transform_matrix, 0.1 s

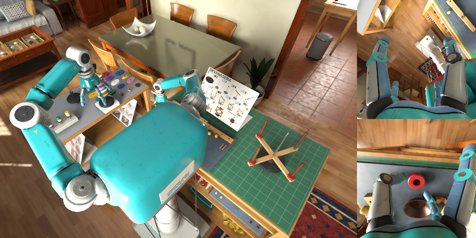R 482 -456 40, 1 0 -100, -64 -77 0, 50, tips 0 -32 123, 96 0 109, 0 32 123, -96 0 109. L 419 -14 491, 0 0 -100, -1 -100 0, 126, tips 0 73 123, 73 0 123, 0 -73 123, -73 0 123. Base. Camera -362 226 1133, 46 -47 -76, -73 -68 -2
right matrix: 0.770 -0.638 0.006 0.482 -0.638 -0.770 -0.002 -0.456 0.005 -0.002 -1.000 0.040; gripper: 0.050; thumb: 0.000 -0.032 0.123; index: 0.096 0.000 0.109; middle: 0.000 0.032 0.123; ring: -0.096 0.000 0.109
left matrix: 1.000 -0.006 0.002 0.419 -0.006 -1.000 -0.002 -0.014 0.002 0.002 -1.000 0.491; gripper: 0.126; thumb: 0.000 0.073 0.123; index: 0.073 0.000 0.123; middle: 0.000 -0.073 0.123; ring: -0.073 0.000 0.123
base: 0.000 0.000 0.000

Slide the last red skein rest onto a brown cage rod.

right matrix: 0.770 -0.638 0.007 0.482 -0.638 -0.770 -0.003 -0.456 0.007 -0.002 -1.000 0.029; ring: -0.097 0.000 0.108
left matrix: 1.000 -0.006 0.002 0.418 -0.006 -1.000 -0.002 -0.014 0.002 0.002 -1.000 0.491
